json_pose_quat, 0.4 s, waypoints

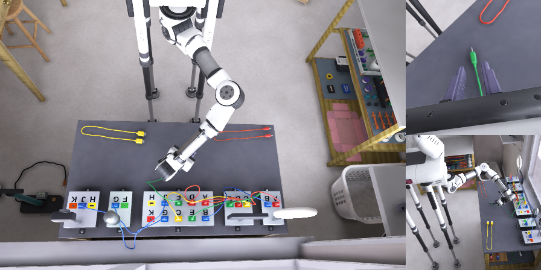R 643 44 825, -56 48 -67, 66 75 -1, 29. Base. Camera 1049 -52 1980, -38 13 -92, 8 99 10
{"arm": {"position": [0.643, 0.044, 0.825], "rotation": [0.381, -0.322, -0.856, -0.137], "gripper": 0.029}, "base": [0.000, 0.000, 0.000]}

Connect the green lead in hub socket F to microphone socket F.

{"arm": {"position": [0.619, 0.066, 0.806], "rotation": [0.382, -0.317, -0.857, -0.140], "gripper": 0.024}}
